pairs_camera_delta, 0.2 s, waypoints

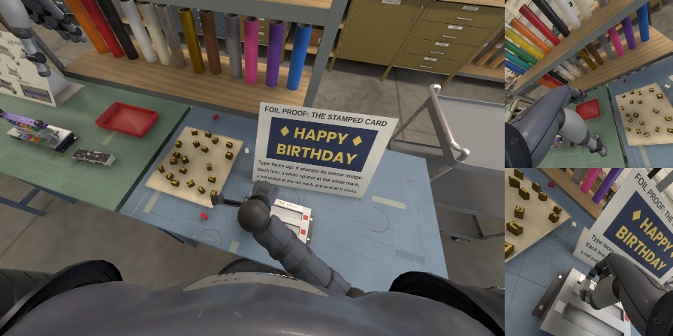R 23 110 649, 2 48 88, 29 -84 46, 9, tips 15 30 124, 15 64 125, 7 45 63, -10 43 56, -22 42 51. L -356 -219 357, 0 52 85, -3 85 -52, 96, tips 15 12 123, 21 -106 124, 4 -106 125, -13 -107 122, -28 -104 102. Base. Camera 675, 0 -52 -85

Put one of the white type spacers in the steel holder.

R: position x=+0 y=+2 z=+4 rotation rx=-0.1 ry=-0.1 rz=-0.2 grip=-9 thumb thumb_x=+2 thumb_y=+17 thumb_z=-6 index index_x=+3 index_y=-16 index_z=-5 middle middle_x=+0 middle_y=+0 middle_z=+0 ring ring_x=+0 ring_y=-1 ring_z=+0 little little_x=+0 little_y=+0 little_z=+0 | L: position x=+0 y=+0 z=+0
